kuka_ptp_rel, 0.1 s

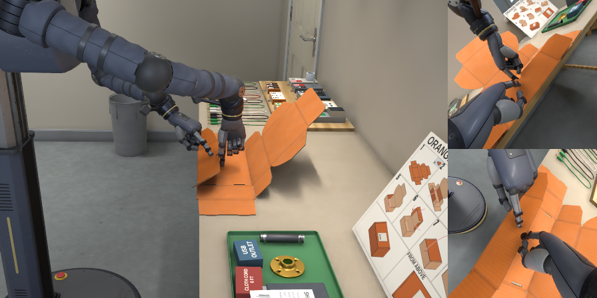R joints 67 10 -93 59 76 -68 -35, 546 -53 886, -2 -53 -85, 6 85 -53, 0, tips 32 77 95, 29 111 121, 5 40 64, -10 38 59, -22 38 54. L joints 6 26 -46 109 -2 -52 35, 436 60 861, 15 -8 -98, -91 37 -17, 0, tips 32 -78 95, 30 -123 115, 6 -40 64, -10 -37 59, -22 -37 55. Torso joints 835. Base. Camera 523 -1393 1505, 1 92 -40, 100 0 3

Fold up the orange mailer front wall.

R: PTP_REL {A1 -0.01, A2 -0.03, A3 0.01, A4 -0.10, A5 0.03, A6 0.00, A7 -0.08}
L: PTP_REL {A1 0.09, A2 -0.09, A3 -0.03, A4 -0.03, A5 0.02, A6 -0.10, A7 -0.01}
